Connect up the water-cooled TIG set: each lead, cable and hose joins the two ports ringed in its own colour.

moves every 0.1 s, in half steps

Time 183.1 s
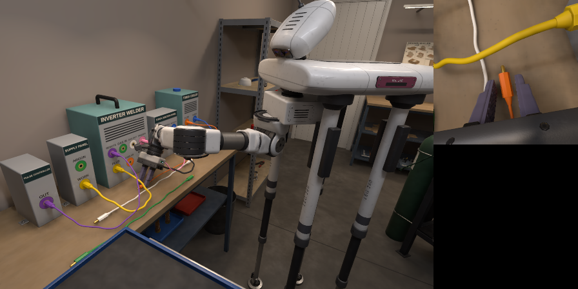C523 R425636460469582452416500554027e480564408

hold
R498500499
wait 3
R500500500500500500473
hold
hold
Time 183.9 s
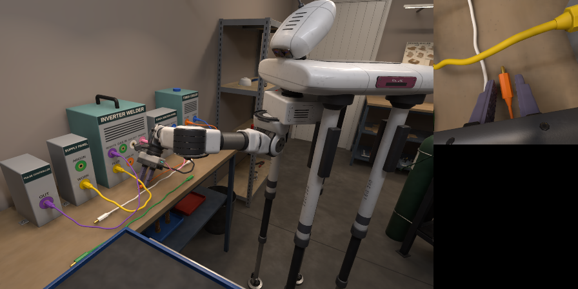C523 R425636460469582452416500554027e480564408

hold
hold
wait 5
R502500501
hold
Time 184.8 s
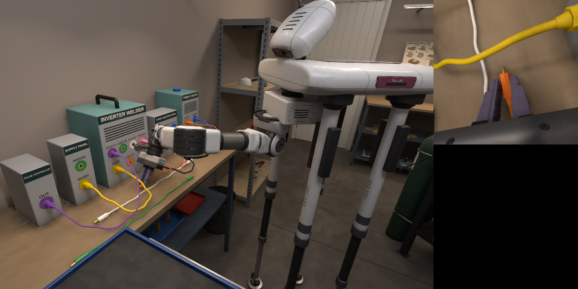C523 R425636460469582452416500554014e480564408

hold
hold
hold
hold
R502484504
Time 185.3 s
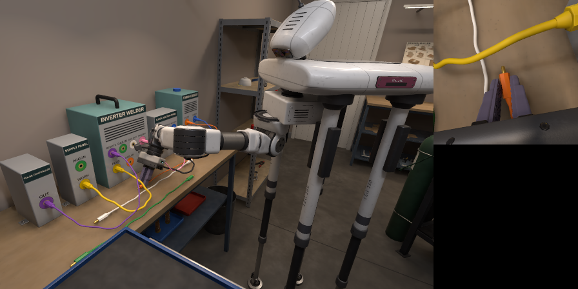C523 R425636460469582452416500554014e480564408

R506466510
R510446515
R512432519
R512416514500508500500
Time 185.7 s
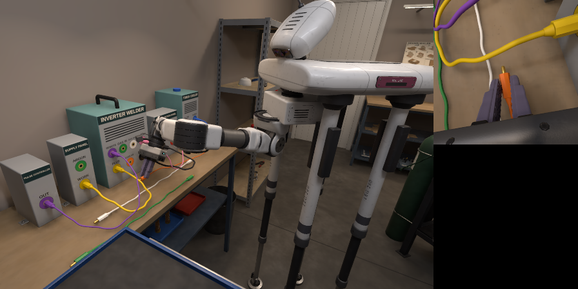C523 R426627462469582452416500554014e481558409

R512404507500516500500
R512396500500522500500
R512394495500528500500
R511400493500532500500
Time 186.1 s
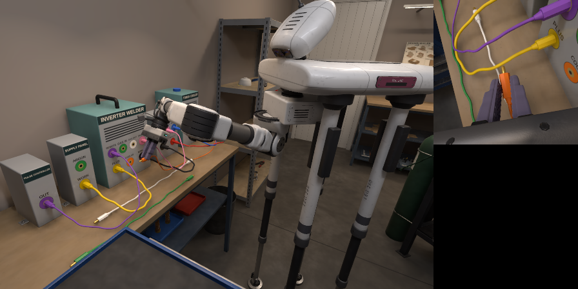C523 R429603463462582457426500567014e489547405

R510412494500530500500
R507448497500518500500
R500482500
hold
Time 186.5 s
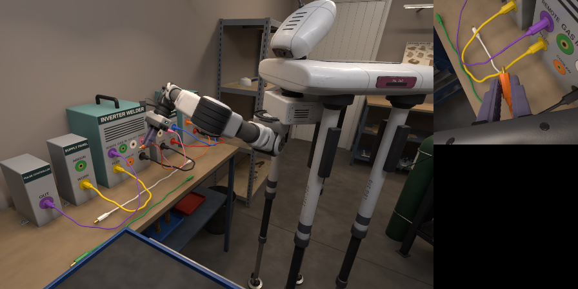C523 R431591462456582463436500577014e495543401

R500502500500500500500
hold
R500500500
R500498500500502500500
